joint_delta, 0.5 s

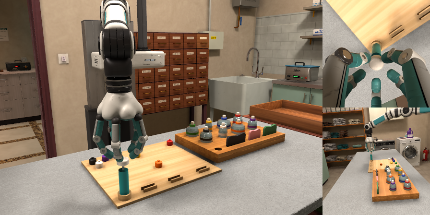R joints 16 79 32 0 69 -23, 778 -207 134, 0 0 -100, 99 12 0, 40, tips 0 -28 147, 27 -9 147, 16 23 146, -16 22 146, -27 -9 146. Torso joints 857. Base. Camera 1358 -375 382, -88 42 -23, 43 90 -1

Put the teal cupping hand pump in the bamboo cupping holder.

R500588419500494500501t500500499i500500500m500500500r500501500l499500500 B500500500
